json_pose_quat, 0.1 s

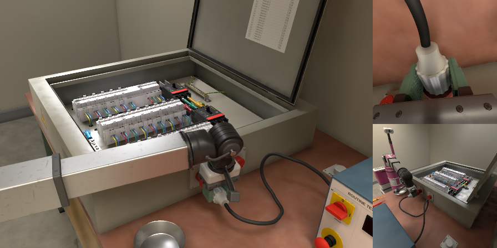R 934 -200 44, 1 14 -99, -99 11 0, 42. Camera 474 -790 694, 45 73 -51, 85 -52 0
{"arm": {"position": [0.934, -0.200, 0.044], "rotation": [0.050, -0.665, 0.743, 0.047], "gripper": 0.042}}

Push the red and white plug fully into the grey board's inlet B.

{"arm": {"position": [0.940, -0.197, 0.045], "rotation": [0.048, -0.700, 0.711, 0.049], "gripper": 0.032}}
